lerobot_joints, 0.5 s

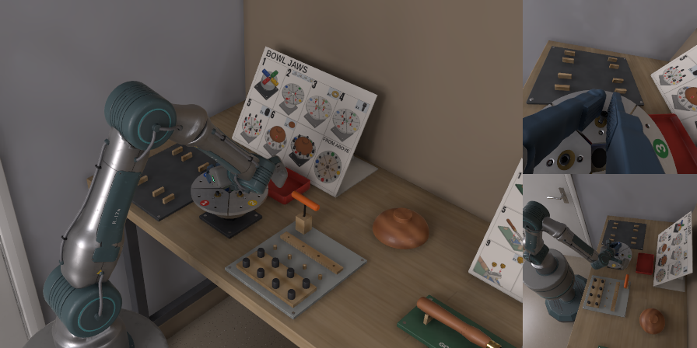R joints 47 21 119 77 61 46, 523 -224 122, 74 45 -50, 53 -85 1, 8. Torso joints 75. Base. Camera -977 -443 1202, 81 6 -59, 6 -100 -1
{"j1.pos": 47.4, "j2.pos": 20.9, "j3.pos": 118.8, "j4.pos": 77.2, "j5.pos": 60.8, "j6.pos": 45.7, "grip.pos": 9, "t1.pos": 75.2, "forward.pos": 0.0, "left.pos": 0.0, "turn_left.pos": 0.0}

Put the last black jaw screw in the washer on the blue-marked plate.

{"j1.pos": 47.4, "j2.pos": 21.6, "j3.pos": 119.1, "j4.pos": 77.7, "j5.pos": 60.6, "j6.pos": 44.7, "grip.pos": 0, "t1.pos": 75.2, "forward.pos": 0.2, "left.pos": 0.0, "turn_left.pos": 0.0}
